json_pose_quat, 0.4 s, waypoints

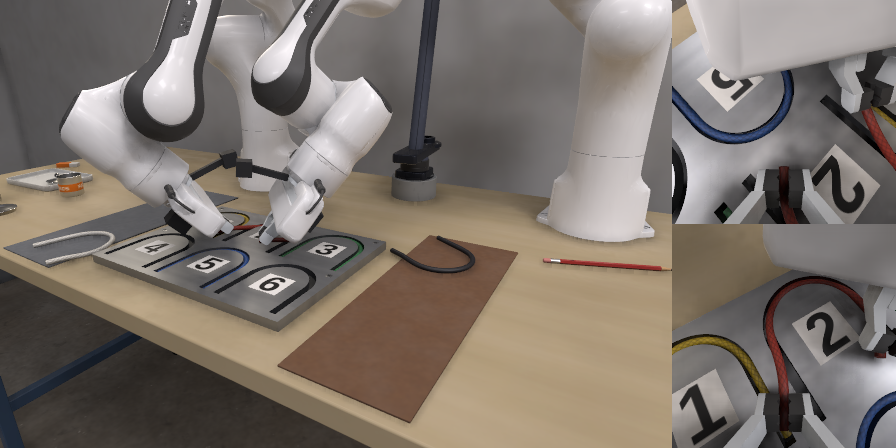R 402 -205 33, -56 41 -72, 60 80 0, 6. L 409 -108 34, 42 -51 -75, -77 -64 0, 6. Camera 960 318 305, -82 -45 -35, -47 88 -2
{"right": {"position": [0.402, -0.205, 0.033], "rotation": [0.356, -0.292, -0.880, -0.117], "gripper": 0.006}, "left": {"position": [0.409, -0.108, 0.034], "rotation": [0.151, 0.848, -0.398, 0.316], "gripper": 0.006}}

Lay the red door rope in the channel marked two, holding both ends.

{"right": {"position": [0.403, -0.193, 0.031], "rotation": [0.356, -0.292, -0.879, -0.119], "gripper": 0.000}, "left": {"position": [0.408, -0.102, 0.032], "rotation": [0.152, 0.846, -0.401, 0.315], "gripper": 0.000}}
